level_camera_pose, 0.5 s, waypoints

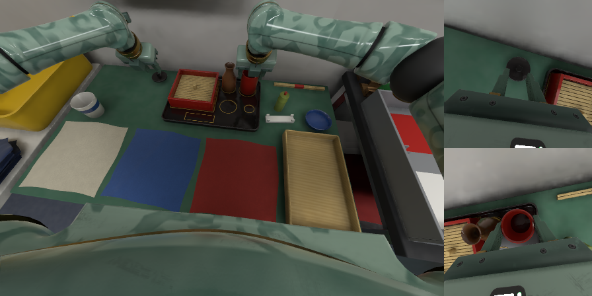R 102 364 465, 3 90 43, 99 1 -10, 61. L -266 380 520, 4 89 46, 100 0 -9, 36. Base. Head 6 64. Camera 438, 0 90 44, 100 0 0
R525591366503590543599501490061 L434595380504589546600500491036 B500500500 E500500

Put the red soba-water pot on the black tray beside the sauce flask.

R525593366503590543599501490057 E500499
